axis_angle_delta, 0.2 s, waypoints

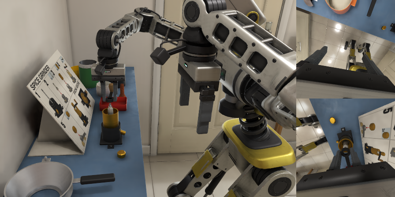R 446 -123 178, 0 0 -100, 99 -12 0, 28. L 283 272 320, 0 0 -100, 0 -100 0, 110. Base. Camera 466 743 589, -16 -89 -43, -99 17 2

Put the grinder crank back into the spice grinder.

right position: -0.2 -1.6 0.1; gripper: 0.0
left position: 0.0 0.0 0.0
base: 0.0 0.0 0.0
